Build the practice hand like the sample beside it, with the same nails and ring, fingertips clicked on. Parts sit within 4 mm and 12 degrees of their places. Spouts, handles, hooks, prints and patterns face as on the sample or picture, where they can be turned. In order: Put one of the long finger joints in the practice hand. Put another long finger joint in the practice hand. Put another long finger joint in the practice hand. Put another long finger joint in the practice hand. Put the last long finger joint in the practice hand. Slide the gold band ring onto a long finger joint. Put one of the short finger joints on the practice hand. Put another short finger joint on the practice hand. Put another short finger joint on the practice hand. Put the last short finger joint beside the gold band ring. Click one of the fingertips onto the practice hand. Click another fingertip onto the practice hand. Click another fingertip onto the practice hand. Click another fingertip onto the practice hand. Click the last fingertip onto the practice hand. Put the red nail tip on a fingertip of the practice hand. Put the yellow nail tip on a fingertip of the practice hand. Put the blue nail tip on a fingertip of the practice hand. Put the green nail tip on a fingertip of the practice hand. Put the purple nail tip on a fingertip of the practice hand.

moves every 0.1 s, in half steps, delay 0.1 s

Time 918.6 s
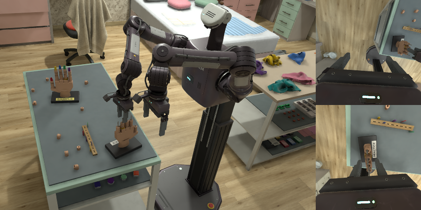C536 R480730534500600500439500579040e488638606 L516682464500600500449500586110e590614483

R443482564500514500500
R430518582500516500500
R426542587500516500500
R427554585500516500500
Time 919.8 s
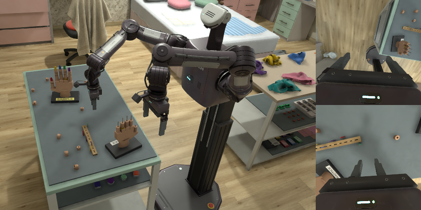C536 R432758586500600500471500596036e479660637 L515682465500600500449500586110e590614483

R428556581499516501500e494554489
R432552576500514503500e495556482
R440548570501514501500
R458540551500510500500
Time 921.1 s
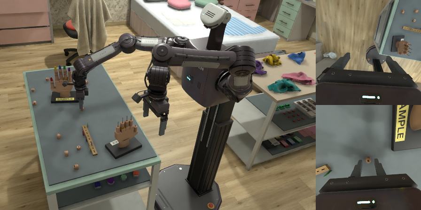C536 R412775608500600500486500599036e478675631 L515682465500600500449500586110e590614483

hold
hold
hold
R504512501
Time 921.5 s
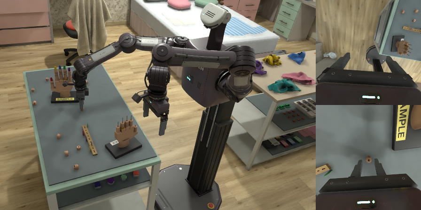C536 R412775608500600500486500599036e478675631 L515682465500600500449500586110e590614483

R504528501
R504530501
R504520501500500500464
R506510500
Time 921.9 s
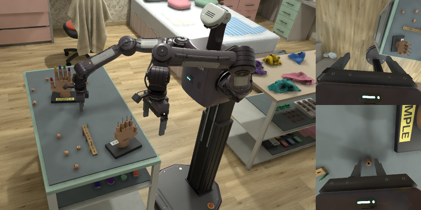C536 R412781608500600500486500599036e478679629 L515682465500600500449500586110e590614483

R504500501
hold
hold
hold
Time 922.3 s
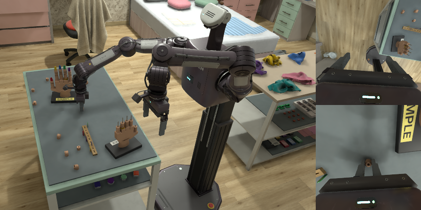C536 R412782608500600500486500599019e478679629 L515682465500600500449500586110e590614483

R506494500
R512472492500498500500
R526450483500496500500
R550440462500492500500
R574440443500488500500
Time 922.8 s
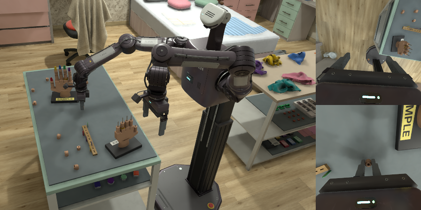C536 R416775605500600500484500599019e479672636 L515682465500600500449500586110e590614483

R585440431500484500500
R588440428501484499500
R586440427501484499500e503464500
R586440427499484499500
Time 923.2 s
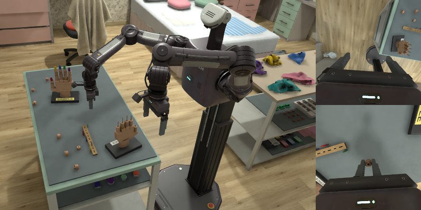C536 R434762590499600500472500596020e480663642 L515682465500600500449500586110e589614483

R588440428500484497500
R586440430501484499500e500460470
R588440428500484500500e500452460
R588440428500484500500e504448453
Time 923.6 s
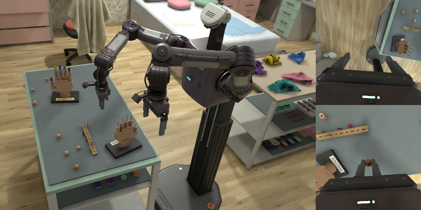C536 R452749574499600500461500592019e481655638 L515682465500600500449500586110e589614483

R586440430501484499500e505452449
R585440428500484497500e511446443
R586440427499484499500e515446438
R586442430500484500500e523444435
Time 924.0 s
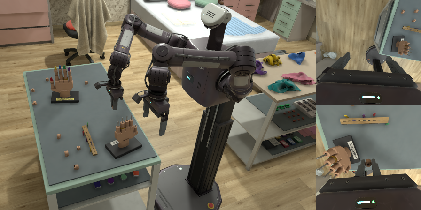C536 R471735557500600500449500586019e483643626 L515682465500600500449500586110e589614483

R582448434500484500500e524452436
R574460440500486500500e519470439
R555488456499490499500e510492450
R535510472499492499500
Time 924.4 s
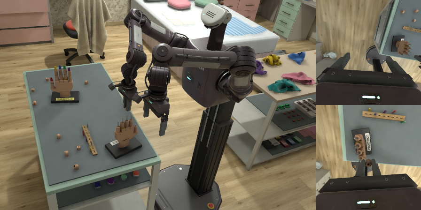C536 R488726543499600500440499580019e487635614 L516682464500600500449500586110e589614483

R516512488
R504504498
hold
hold
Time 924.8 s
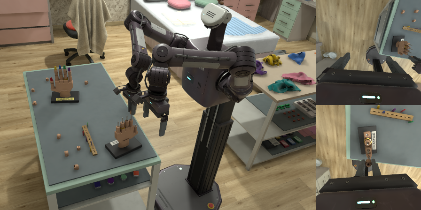C536 R491728540500600500438500579019e487636612 L515682464500600500449500586110e589614483

hold
hold
R500500503
R499500504
